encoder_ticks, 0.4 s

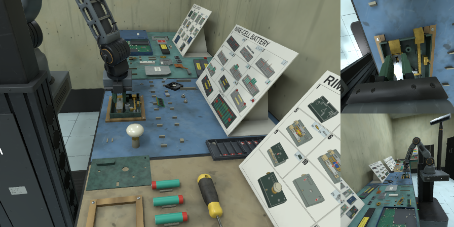R joints 109 25 131 27 32 -133, 3 -314 837, 26 1 -97, 1 -100 -1, 21. Torso joints 479. Base. Camera -770 -372 1225, 85 -15 -51, -15 -99 4
3283,2330,3542,2355,2414,534,21,479,0,0,2048

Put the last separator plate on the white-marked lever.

3283,2331,3542,2357,2412,533,36,479,0,0,2048
